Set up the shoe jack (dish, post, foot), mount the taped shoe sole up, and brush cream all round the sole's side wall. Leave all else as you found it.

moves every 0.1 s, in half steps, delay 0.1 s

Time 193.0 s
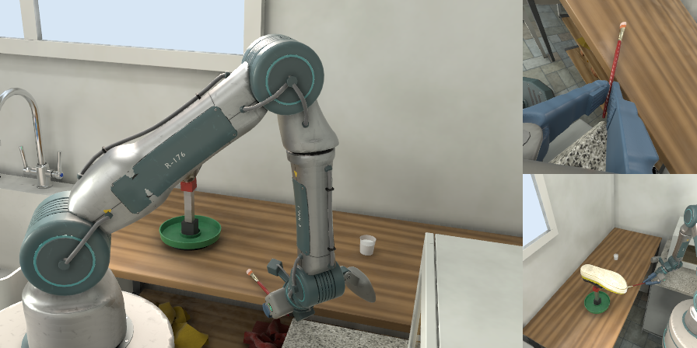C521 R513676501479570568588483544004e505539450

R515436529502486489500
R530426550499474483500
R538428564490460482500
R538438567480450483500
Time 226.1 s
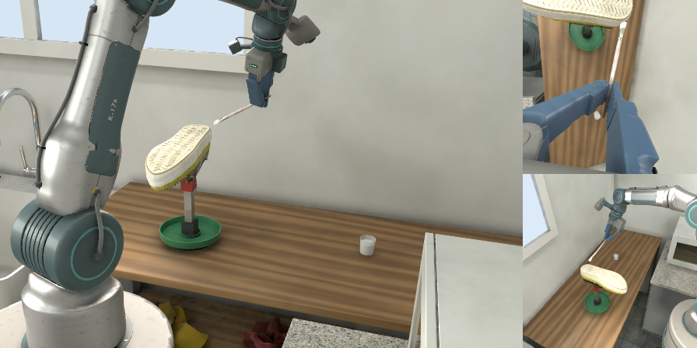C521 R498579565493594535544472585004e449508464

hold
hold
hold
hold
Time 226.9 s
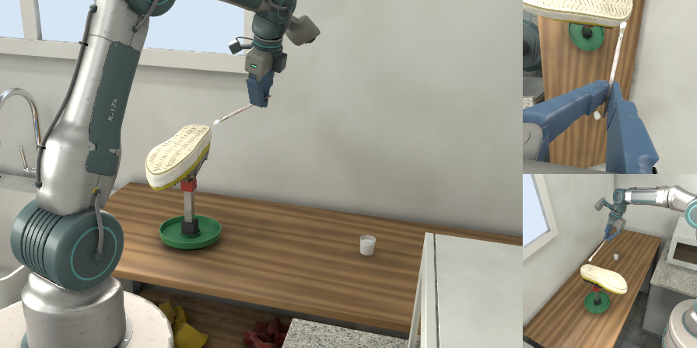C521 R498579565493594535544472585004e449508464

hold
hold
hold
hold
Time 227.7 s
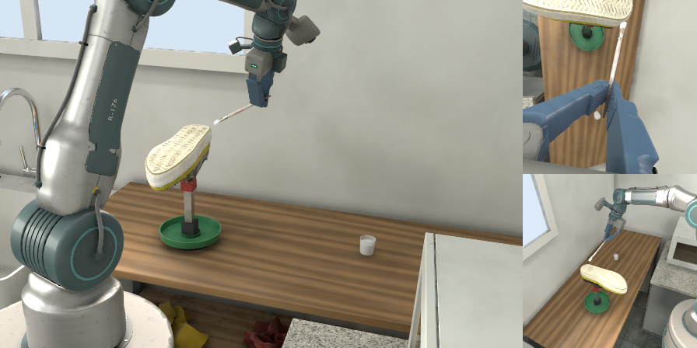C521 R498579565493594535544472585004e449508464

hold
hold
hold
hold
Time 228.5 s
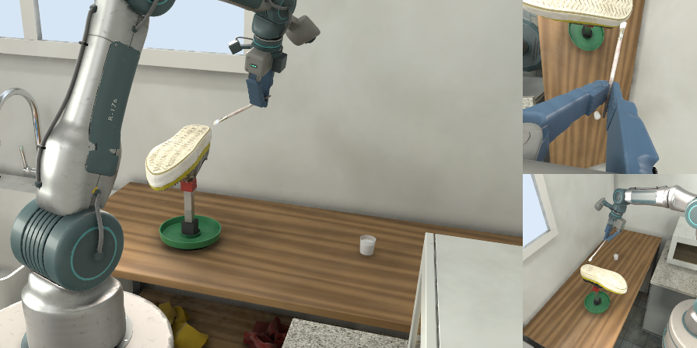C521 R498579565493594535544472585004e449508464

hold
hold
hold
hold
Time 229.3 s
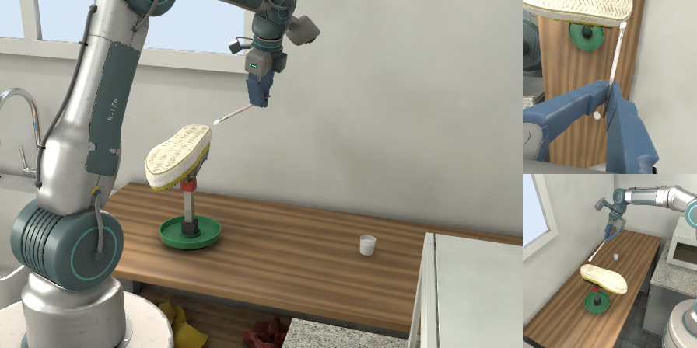C521 R498579565493594535544472585004e449508464

hold
hold
hold
hold
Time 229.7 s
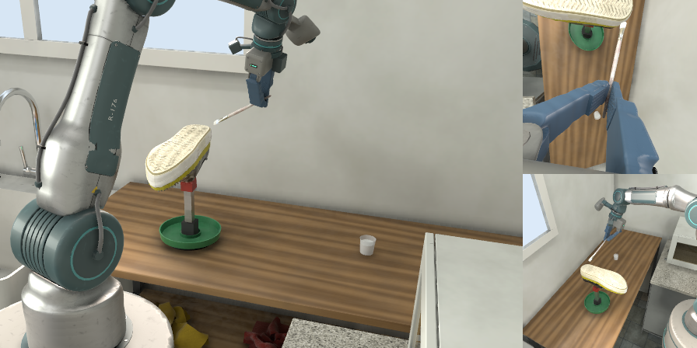C521 R498579565493594535544472585004e449508464

hold
hold
hold
hold
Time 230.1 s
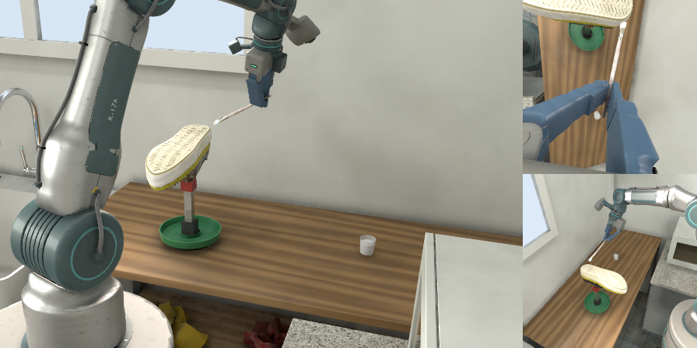C521 R498579565493594535544472585004e449508464

hold
hold
hold
hold
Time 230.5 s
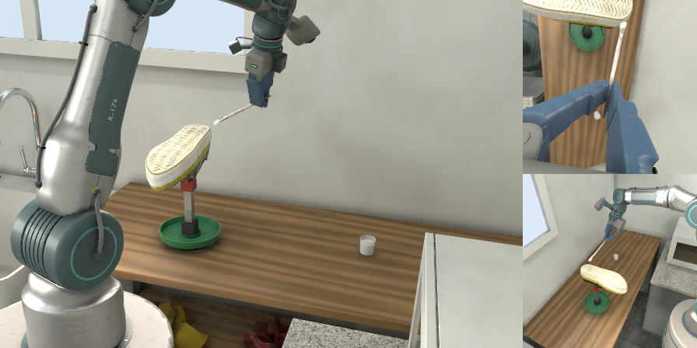C521 R498579565493594535544472585004e449508464

hold
hold
hold
hold
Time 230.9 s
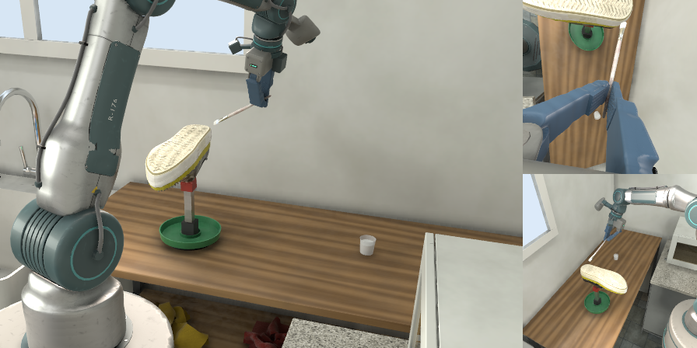C521 R498579565493594535544472585004e449508464

hold
hold
hold
hold
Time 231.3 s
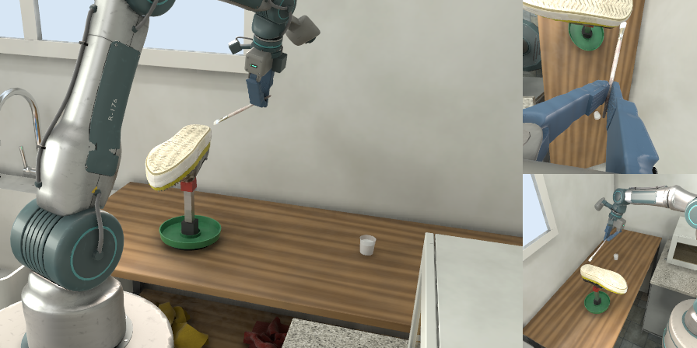C521 R498579565493594535544472585004e449508464

hold
hold
hold
hold
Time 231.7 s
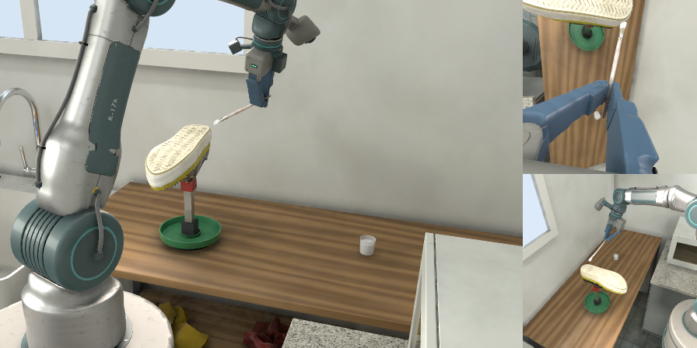C521 R498579565493594535544472585004e449508464

hold
hold
hold
hold
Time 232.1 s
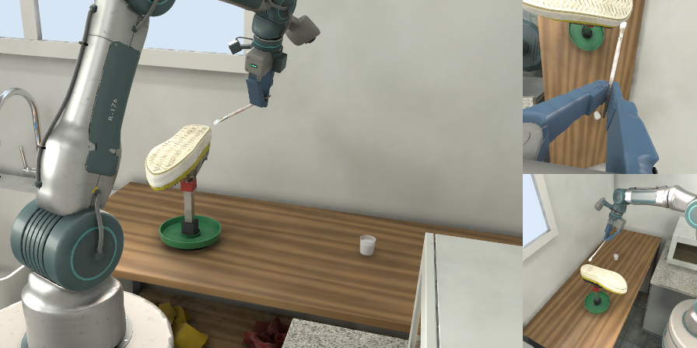C521 R498579565493594535544472585004e449508464

hold
hold
hold
hold
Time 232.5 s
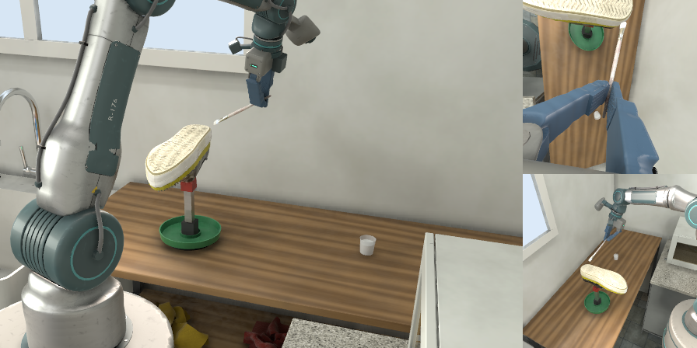C521 R498579565493594535544472585004e449508464

hold
hold
hold
hold
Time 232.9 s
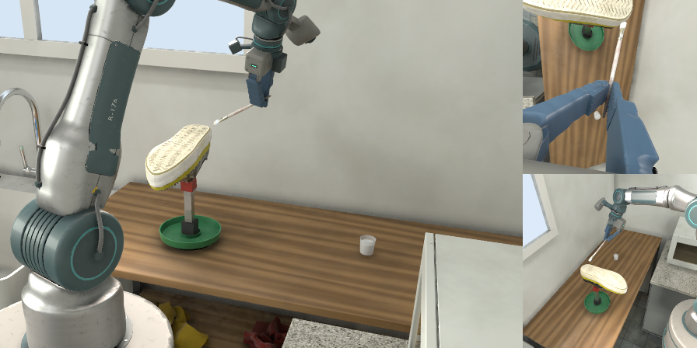C521 R498579565493594535544472585004e449508464

hold
hold
hold
hold
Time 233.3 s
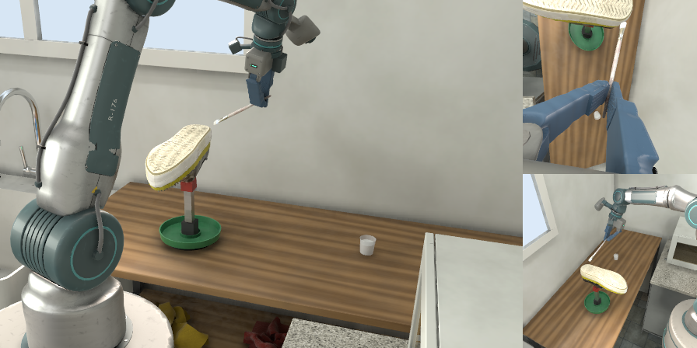C521 R498579565493594535544472585004e449508464

hold
hold
hold
R514506500498502499500
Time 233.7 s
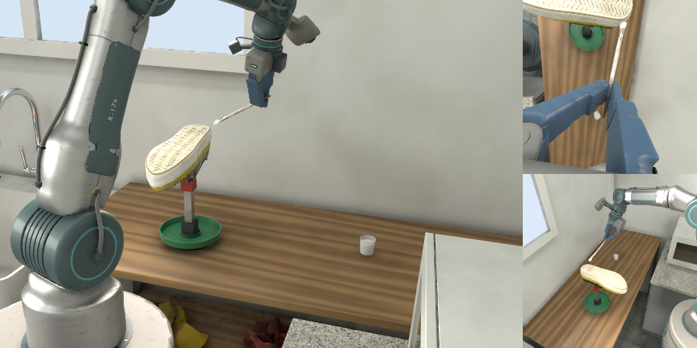C521 R498579565493594535544472585004e449508464

R533518500495504497500
R558534501485504490500
R579544503477504481500
R592550501467504470500
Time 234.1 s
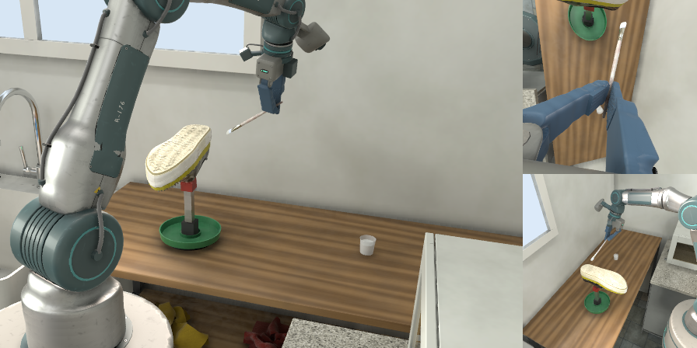C521 R508585565498596527544476587004e453511469

R594550498459504460500
R593548500458504454500
R593548500457506452500
R594546498458508450500
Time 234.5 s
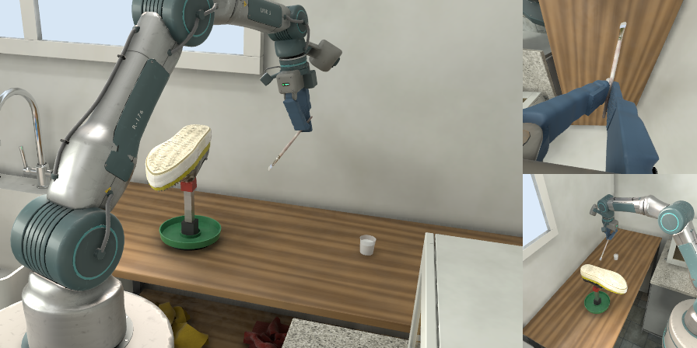C521 R529596566526596499542490590004e461521485

R595544499459508448500
R597542500463506446500
R594542501467506448500
R584548501476506456500
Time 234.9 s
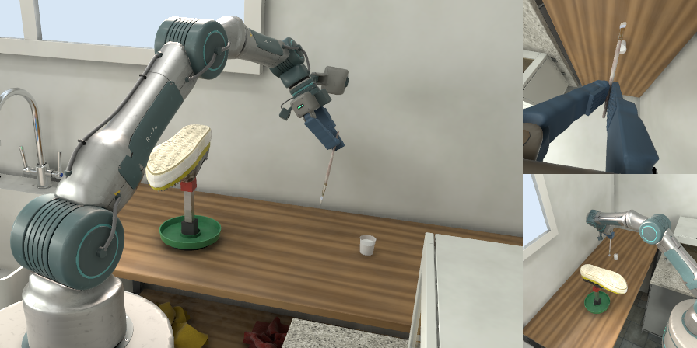C521 R550606567558576471546499589004e466538501

R574554502484506469500
R548548499494504484500
R520538498
R501518498
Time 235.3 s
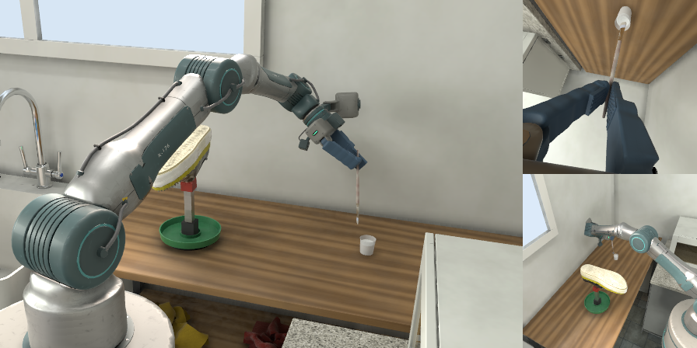C521 R564618568569561461549499587004e473557511

hold
R497498498500500500500
hold
hold
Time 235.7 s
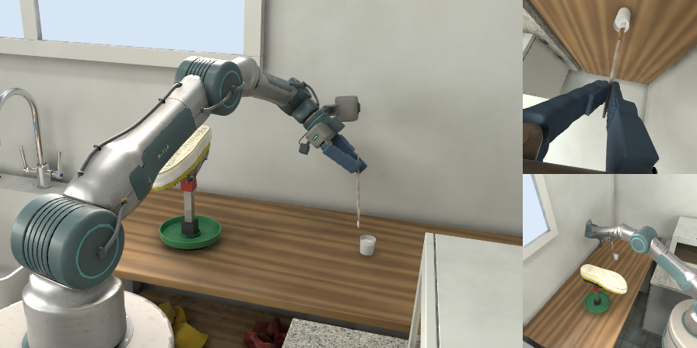C521 R564619568569561462549499587004e473557512

hold
hold
hold
hold
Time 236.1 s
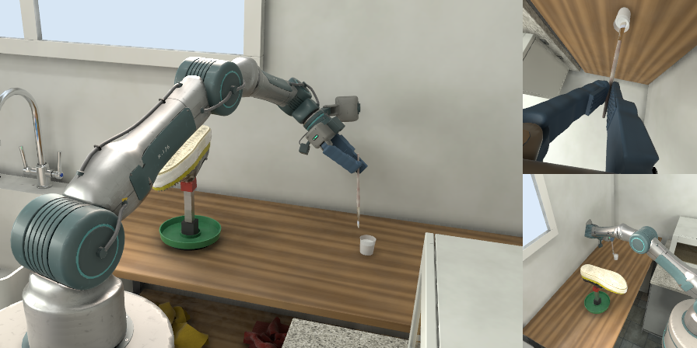C521 R564619568569561462549499587004e473558512

hold
hold
hold
hold
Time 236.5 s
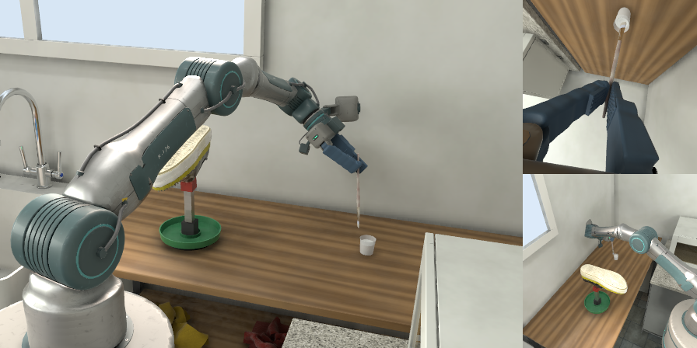C521 R564619568569561462549499587004e473558512

hold
hold
hold
hold
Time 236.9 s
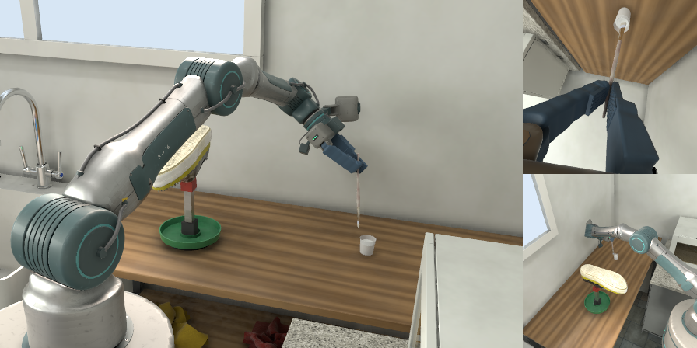C521 R564619568569561462549499587004e473558512

hold
hold
hold
hold
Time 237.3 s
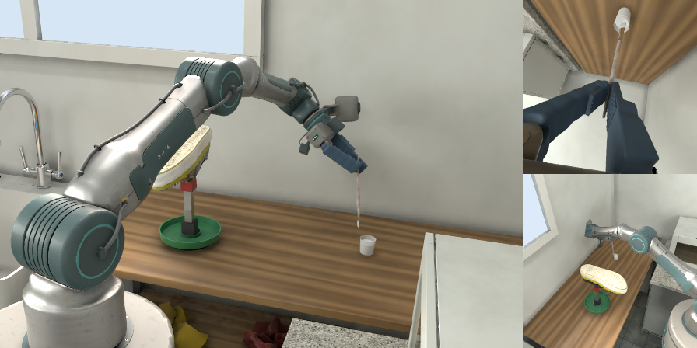C521 R564619568569561462549499587004e473558512

hold
hold
hold
hold
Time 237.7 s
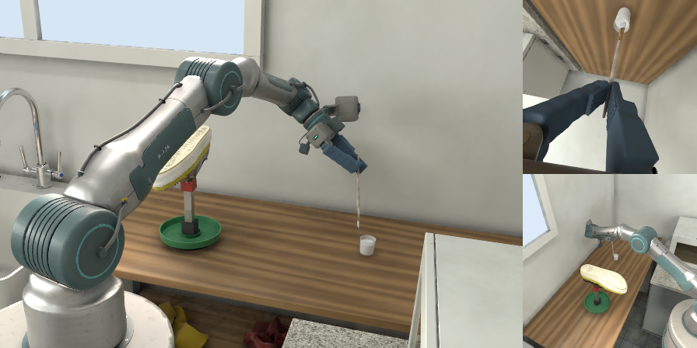C521 R564619568569561462549499587004e473558512

hold
hold
hold
hold
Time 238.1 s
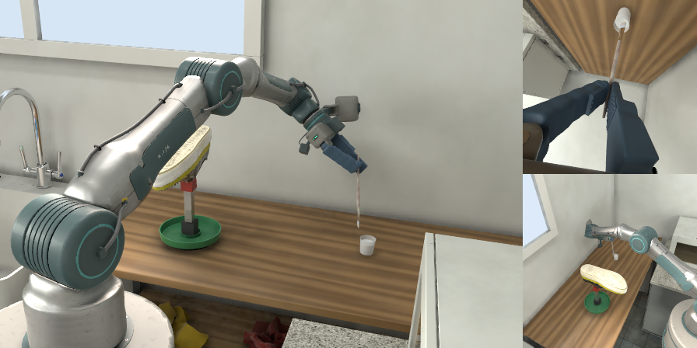C521 R564619568569561462549499587004e473558512

hold
hold
hold
hold
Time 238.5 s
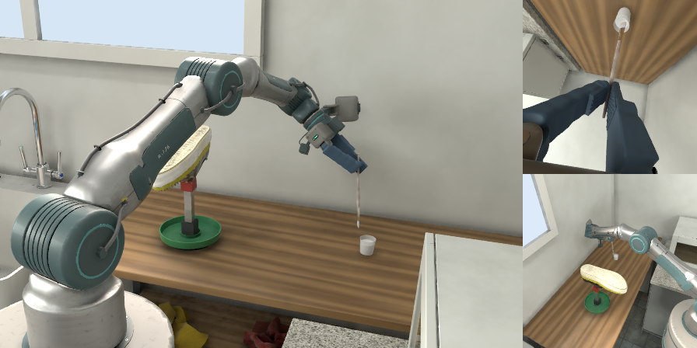C521 R564619568569561462549499587004e473558512

hold
hold
hold
hold
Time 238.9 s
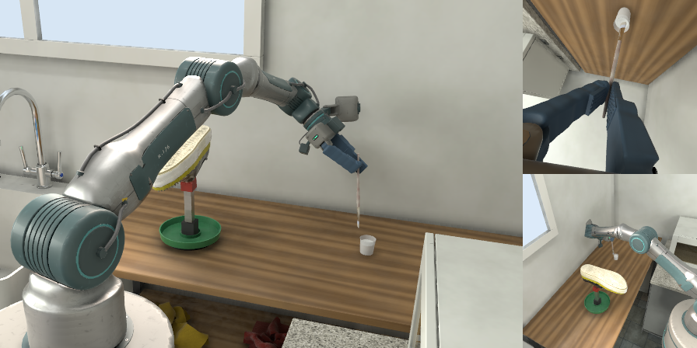C521 R564619568569561462549499587004e473558512

hold
hold
hold
hold
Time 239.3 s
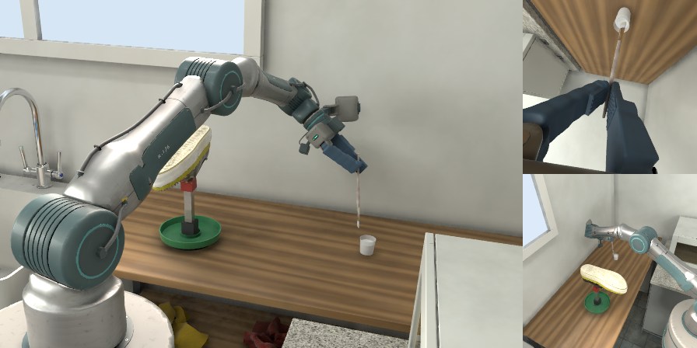C521 R564619568569561462549499587004e473558512

hold
hold
hold
hold
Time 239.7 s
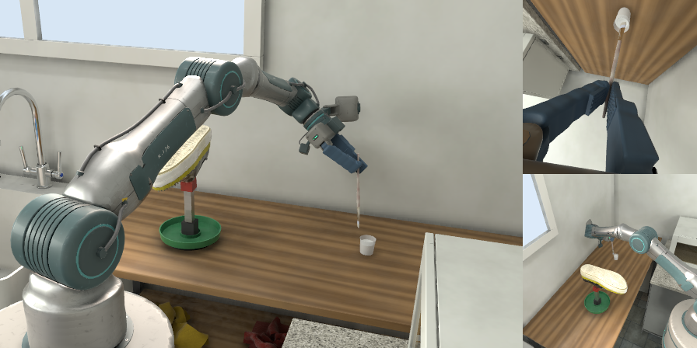C521 R564619568569561462549499587004e473558512

hold
hold
hold
hold
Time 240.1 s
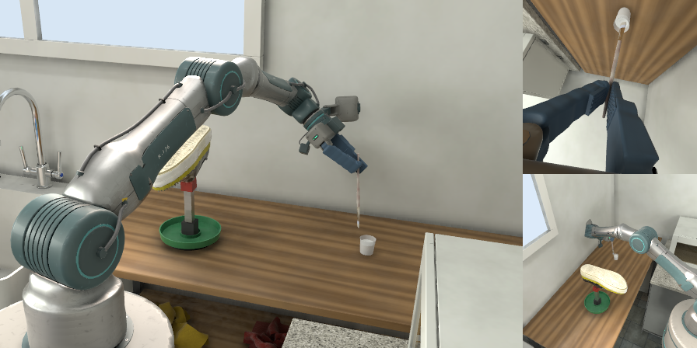C521 R564619568569561462549499587004e473558512

hold
hold
hold
hold
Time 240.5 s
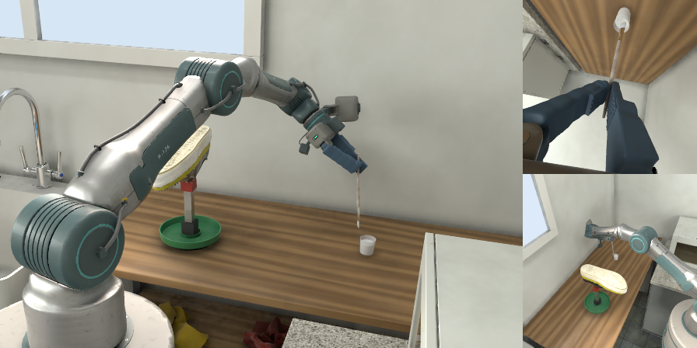C521 R564619568569561462549499587004e473558512

hold
hold
hold
hold
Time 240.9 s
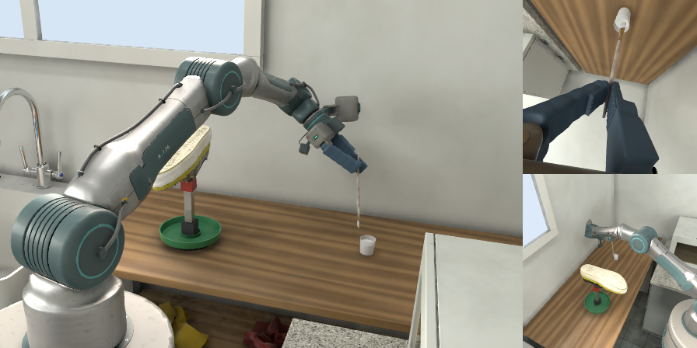C521 R564619568569561462549499587004e473558512

hold
R504500493
R515504488
R523512482498500499500
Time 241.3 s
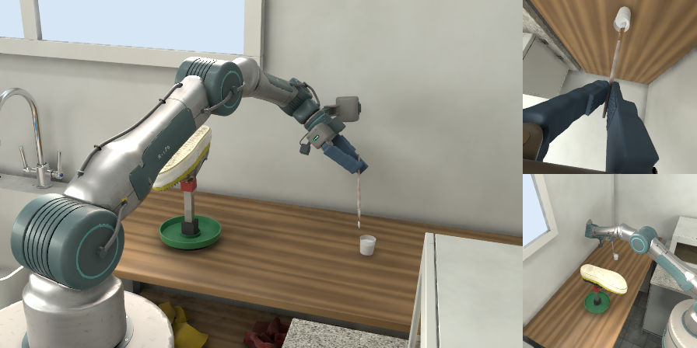C521 R565620567569561462549499587004e473558512

R528518478
R521528482
R511534490
R504534493
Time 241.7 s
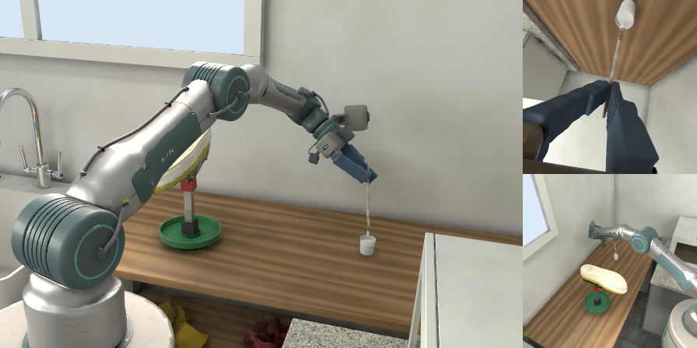C521 R570626564570560461549499587004e477561511

R502532494
R500522496
R498514496
hold
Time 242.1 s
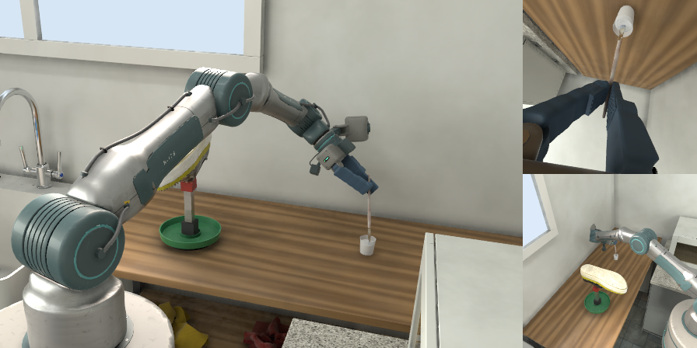C521 R571632563570560461549499587004e477563512

hold
R497488498
R496478500
R494458501
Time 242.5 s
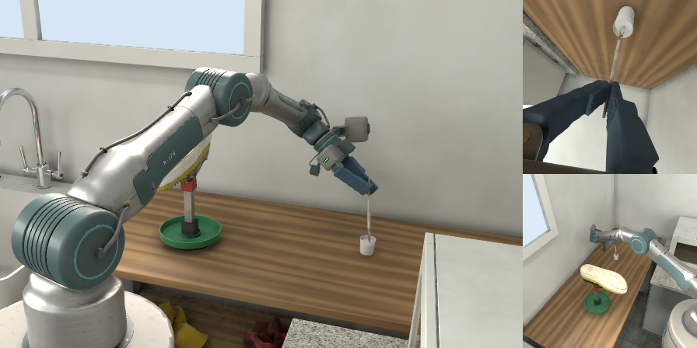C521 R571631563570560461549499587004e477563511

R491440499
R478426493
R462422485500502504500
R439430473506508513500
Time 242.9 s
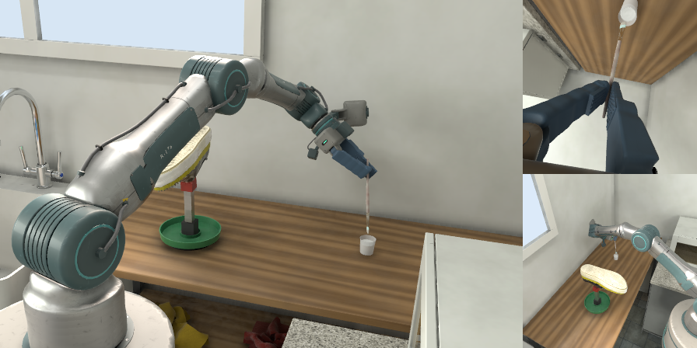C521 R568619563569561461549499587004e475556509

R419442463512516522500
R408448458520524532500
R403452460526530540500
R403454460529534544500
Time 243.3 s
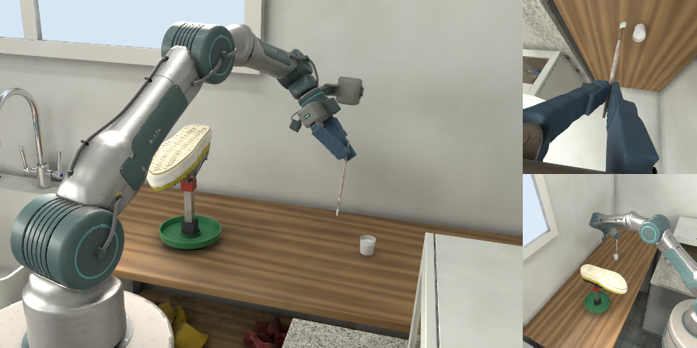C521 R551606555552576461560500580004e469540501

R404452461529536547500
R404450461528534549500
R403450462528532549500
R402448464527532550500
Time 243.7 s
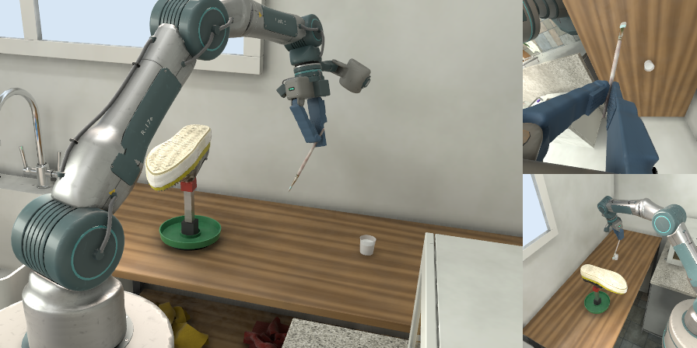C521 R530597546514595472577508564004e467527489

R400446463525530554500
R403446462523526553500
R404446465520524551500
R402452471513514539500
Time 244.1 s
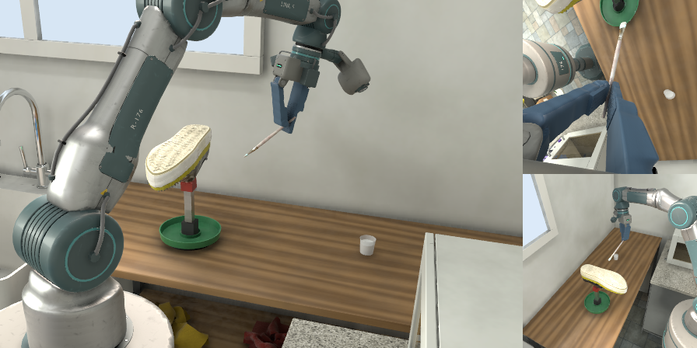C521 R507584537469595492582531549004e463515472

R404462479507504526500
R424484497503498514500
R453502511
R481508512498498503500
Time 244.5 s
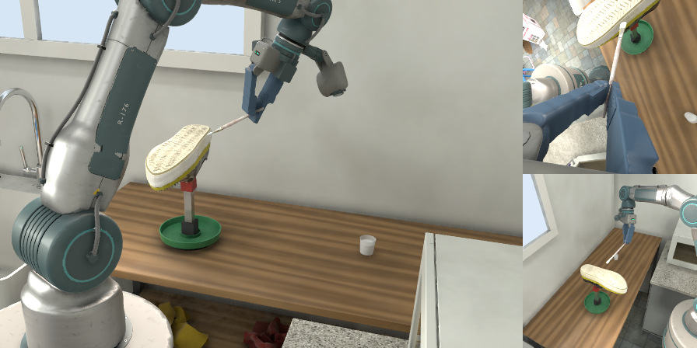C521 R492580535458591496578538549004e458511467

R493502503
hold
hold
hold
